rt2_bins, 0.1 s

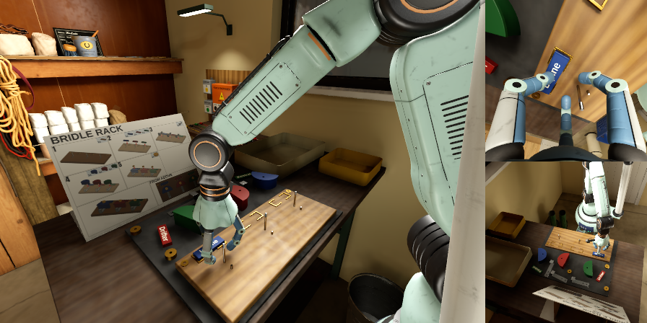R 309 236 53, 3 1 -100, -98 -20 -3, 44, tips 0 -30 148, 26 16 146, -26 15 146. Base. Camera -48 410 446, 75 -52 -41, -56 -83 0

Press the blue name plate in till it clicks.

0 138 133 136 134 118 132 165 128 128 128 128 128 128 128 128 128 128 128 128
